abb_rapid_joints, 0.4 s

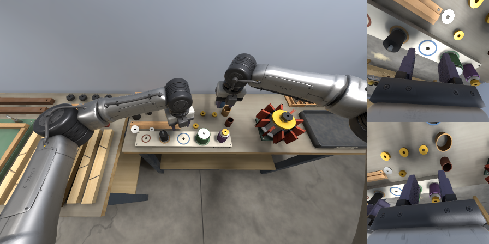R joints 100 36 -104 95 -86 79 -119, 568 -171 1004, 7 0 -100, -3 -100 0, 39. L joints 79 19 -81 101 81 -97 99, 483 14 978, 1 0 -100, 31 -95 0, 47. Torso joints 399. Base. Head 0 61. Camera 226 0 1451, 49 0 -87, 0 -100 0
T_ROB_R: MoveAbsJ [99.9,35.6,-104.3,95.4,-86.5,78.7,-119.2], vmax, fine, tool0;
T_ROB_R: g_MoveTo 39.3;
T_ROB_L: MoveAbsJ [79.4,19.1,-81.0,101.1,80.8,-97.2,98.7], vmax, fine, tool0;
T_ROB_L: g_MoveTo 47.3;
Set_torso [398.8];
Set_base [0.0,0.0,0.0];
Set_head [0.0,60.8];

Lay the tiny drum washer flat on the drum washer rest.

T_ROB_R: MoveAbsJ [96.7,18.0,-103.5,77.1,-90.1,75.5,-116.8], vmax, fine, tool0;
T_ROB_R: g_MoveTo 19.9;
T_ROB_L: MoveAbsJ [78.5,30.9,-80.8,102.6,80.9,-95.7,79.2], vmax, fine, tool0;
T_ROB_L: g_MoveTo 35.1;
Set_base [0.0,-0.1,0.0];
